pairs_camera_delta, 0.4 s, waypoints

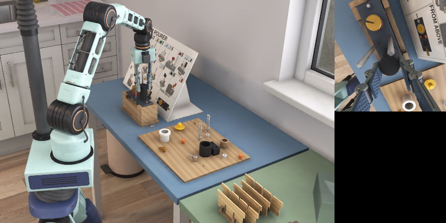R -107 -116 1968, 0 88 48, 92 -19 35, 36. Base. Camera 1001, 1 -88 -48

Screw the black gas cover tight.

position x=-3 y=+0 z=+0 rotation rx=-0.2 ry=+21.8 rz=+12.5 grip=+15 | base forward=+0 left=+0 turn_left=+0.0
